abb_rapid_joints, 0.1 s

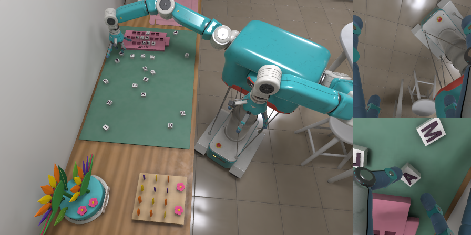R joints 69 104 -98 48 -54 77 -133, 282 -804 53, 0 0 -100, -6 -100 0, 35, tips 0 -24 123, 94 0 110, 0 24 123, -93 0 111. L joints 124 37 -78 83 -58 97 -16, 417 34 271, 0 0 -100, 0 -100 0, 126, tips 0 73 123, 73 0 123, 0 -73 123, -73 0 123. Torso joints 338. Base. Camera 929 49 983, -42 -28 -86, -58 82 2
T_ROB_R: MoveAbsJ [69.2,103.8,-98.3,47.8,-54.4,77.0,-133.3], vmax, fine, tool0;
T_ROB_R: g_MoveTo 34.5;
T_ROB_R: Set_thumb [0.0,-24.1,123.2];
T_ROB_R: Set_index [94.3,0.0,110.3];
T_ROB_R: Set_middle [0.0,23.8,123.5];
T_ROB_R: Set_ring [-92.9,0.0,111.5];
T_ROB_L: MoveAbsJ [123.6,37.5,-78.1,83.2,-57.7,97.1,-15.8], vmax, fine, tool0;
T_ROB_L: g_MoveTo 126.1;
T_ROB_L: Set_thumb [0.0,72.7,123.1];
T_ROB_L: Set_index [72.8,0.0,123.1];
T_ROB_L: Set_middle [0.0,-72.8,123.1];
T_ROB_L: Set_ring [-72.8,0.0,123.1];
Set_torso [338.3];
Set_base [0.0,0.0,0.0];

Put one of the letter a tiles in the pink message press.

T_ROB_R: MoveAbsJ [66.4,103.5,-99.0,48.8,-51.6,74.4,-134.9], vmax, fine, tool0;
T_ROB_R: g_MoveTo 34.7;
T_ROB_R: Set_thumb [0.0,-24.2,123.2];
T_ROB_R: Set_index [96.2,0.0,108.4];
T_ROB_R: Set_middle [0.0,23.9,123.4];
T_ROB_R: Set_ring [-95.9,0.0,108.6];
